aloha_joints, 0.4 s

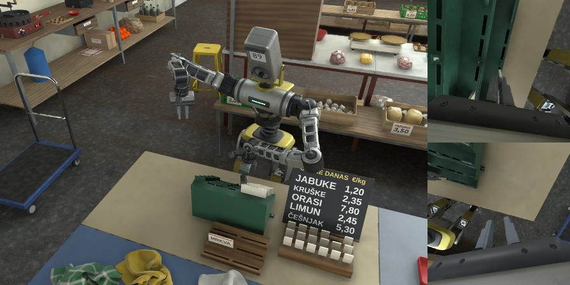R joints 136 60 -113 111 -63 99 6, 371 -269 374, 1 0 -100, 69 -73 1, 24. L joints 75 32 -99 123 67 -76 18, 312 52 95, 3 -12 -99, -97 -24 0, 5. Torso joints 442. Base. Camera 1429 650 1235, -66 -46 -59, -57 82 0
[1.305, 0.557, -1.729, 2.147, 1.174, -1.329, 0.308, 0.04, 2.374, 1.045, -1.966, 1.942, -1.108, 1.724, 0.096, 0.22, 0.442, 0.000, 0.000, 0.000]

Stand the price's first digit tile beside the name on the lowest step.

[1.286, 0.552, -1.742, 2.134, 1.148, -1.317, 0.308, 0.00, 2.373, 1.045, -1.966, 1.942, -1.108, 1.724, 0.096, 0.22, 0.442, 0.000, 0.000, 0.000]
